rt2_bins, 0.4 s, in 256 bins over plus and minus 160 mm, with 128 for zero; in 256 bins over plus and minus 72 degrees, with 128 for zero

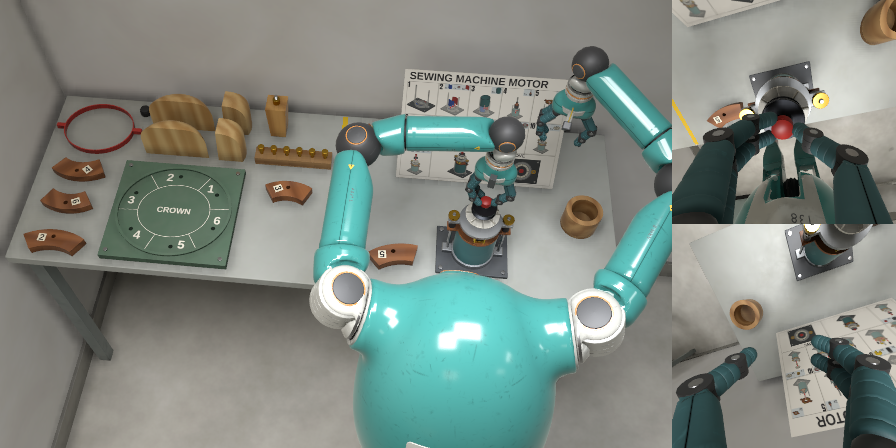R 556 -216 308, 0 0 -100, 24 97 0, 60, tips 0 -39 146, 12 38 147, -12 38 147. L 403 -59 249, 0 0 -100, -25 -97 0, 16, tips 0 17 145, 12 -15 147, -12 -16 147. Base. Camera -573 157 1668, 52 7 -85, 12 -99 -1

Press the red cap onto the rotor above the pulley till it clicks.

0 128 128 128 128 128 128 135 128 128 128 128 128 128 128 128 128 128 128 122 128 128 128 252 128 128 128 128 128 128 128 128 128 128 128 128
